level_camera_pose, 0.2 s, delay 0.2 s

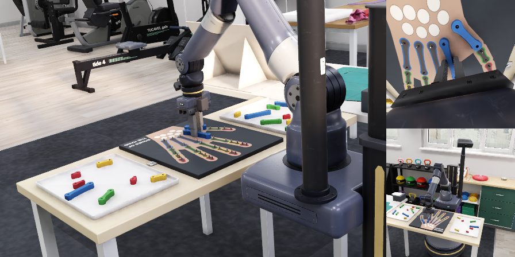R -41 547 1585, 0 100 0, 63 0 77, 18. Base. Camera 1375, -3 32 95, 100 10 0
R490637646500600500563500577018 B500500500

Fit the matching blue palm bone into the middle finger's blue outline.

R490636646500600500563500577018
